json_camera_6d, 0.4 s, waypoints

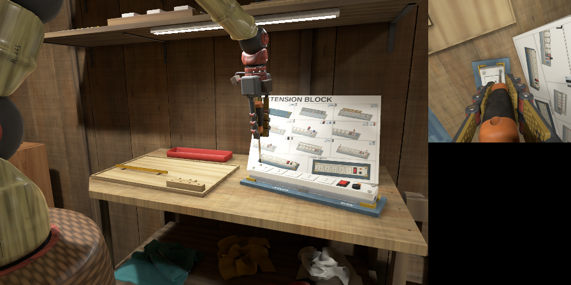R 143 -33 918, 10 95 28, 67 -27 69, 27. Base. Camera 1130, -2 -98 -21
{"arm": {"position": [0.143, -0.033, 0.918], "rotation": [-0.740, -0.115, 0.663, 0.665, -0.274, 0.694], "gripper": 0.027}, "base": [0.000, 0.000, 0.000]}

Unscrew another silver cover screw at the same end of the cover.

{"arm": {"position": [0.143, -0.033, 0.918], "rotation": [-0.512, -0.192, 0.837, 0.853, -0.227, 0.470], "gripper": 0.000}, "base": [0.000, 0.000, 0.000]}
